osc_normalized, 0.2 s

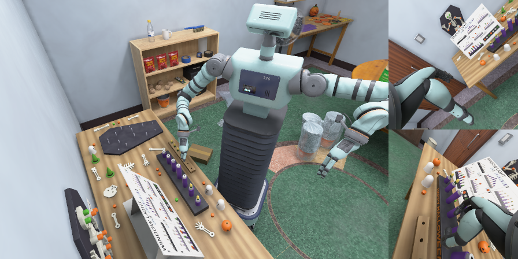R 403 -242 104, 1 0 -100, 93 37 1, 21, tips 14 16 91, 14 62 92, 5 36 62. L 419 350 372, 0 0 -100, -91 42 0, 81, tips 13 10 103, 18 -89 104, 3 -90 105. Base. Camera 1057 179 957, -67 -37 -65, -47 88 -2

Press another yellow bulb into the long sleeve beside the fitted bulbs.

[-0.189, -0.170, -0.082, 0.000, 0.006, -0.085, 0.48, 0.000, 0.000, 0.000, 0.000, 0.000, 0.000, 0.000, 0.000, 0.000, 0.000, 0.000, 0.000, 0.000, 0.000, 0.000, -1.00, 0.000, 0.000, 0.000, 0.000, 0.000, 0.000, 0.000, 0.000, 0.000, 0.000, 0.000, 0.000]
